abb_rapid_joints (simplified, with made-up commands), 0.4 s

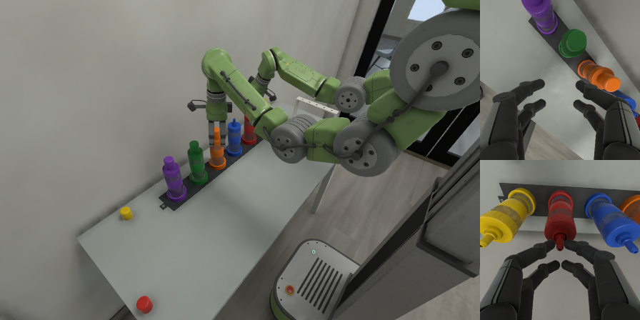R joints -5 14 27 63 149 98 61, 664 -151 950, 39 1 -92, -7 100 -2, 13, tips 19 -14 146, 18 14 146, -18 9 144, -18 -8 144. L joints -6 14 36 64 117 148 -100, 570 152 996, 2 4 -100, 71 -70 -1, 48, tips 18 32 146, 18 -32 147, -18 -31 147, -18 31 147. Torso joints 818. Base. Camera 97 611 1507, 45 -57 -69, -77 -64 2
T_ROB_R: MoveAbsJ [-5.3,14.2,27.3,63.3,148.6,97.9,61.0], v10, fine, tool0;
T_ROB_R: g_MoveTo 12.9;
T_ROB_R: Set_thumb [18.9,-14.4,145.6];
T_ROB_R: Set_index [18.4,14.5,145.7];
T_ROB_R: Set_middle [-18.4,9.4,144.0];
T_ROB_R: Set_ring [-18.4,-8.1,143.9];
T_ROB_L: MoveAbsJ [-6.5,13.7,36.1,63.9,117.3,148.2,-99.6], v10, fine, tool0;
T_ROB_L: g_MoveTo 47.6;
T_ROB_L: Set_thumb [18.1,31.6,146.3];
T_ROB_L: Set_index [18.4,-32.0,146.9];
T_ROB_L: Set_middle [-18.4,-31.4,146.5];
T_ROB_L: Set_ring [-18.4,31.2,146.9];
Set_torso [817.7];
Set_base [0.0,0.0,0.0];

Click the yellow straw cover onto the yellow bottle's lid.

T_ROB_R: MoveAbsJ [-5.6,8.2,34.8,70.1,143.3,109.1,55.9], v150, fine, tool0;
T_ROB_R: g_MoveTo 22.0;
T_ROB_R: Set_thumb [18.9,-19.1,146.2];
T_ROB_R: Set_index [18.4,19.3,146.3];
T_ROB_R: Set_middle [-18.4,18.7,146.4];
T_ROB_R: Set_ring [-18.4,-18.0,146.0];
T_ROB_L: MoveAbsJ [-7.0,3.8,44.1,67.5,112.3,154.1,-104.2], v100, fine, tool0;
T_ROB_L: g_MoveTo 47.3;
T_ROB_L: Set_middle [-18.4,-31.5,146.1];
T_ROB_L: Set_ring [-18.4,31.3,146.8];
Set_base [-0.1,0.1,0.0];
